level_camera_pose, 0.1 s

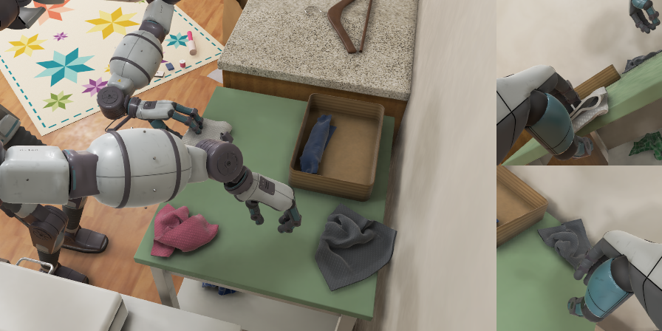R 49 959 651, 0 100 0, 99 0 -15, 34, tips 21 31 153, 30 85 154, 6 85 154. L -190 1073 1052, 71 70 -12, -69 72 12, 55, tips 21 -21 153, 30 -96 155, 6 -97 155. Camera 1079, 0 76 65, 100 1 0
R512740413500600500599500485034t500500500i500500500m500500500 L453768513571570488431572512055t500500500i500500500m500500500

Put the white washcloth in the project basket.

R512740413500600500599501485034 L453768513571570488431572512046t500492499i500505499m500503499
